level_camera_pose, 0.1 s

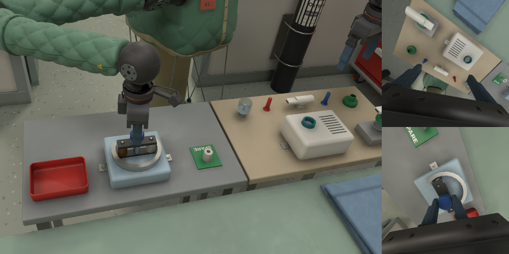R -52 644 638, 0 100 0, 7 0 -100, 32. L 510 500 850, 0 100 0, -80 0 -60, 110. Camera 752, 8 68 72, 99 -12 0
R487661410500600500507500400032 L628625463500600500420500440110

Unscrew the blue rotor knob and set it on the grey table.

R487661410500600500507500400022 L627625463500600500420500440110
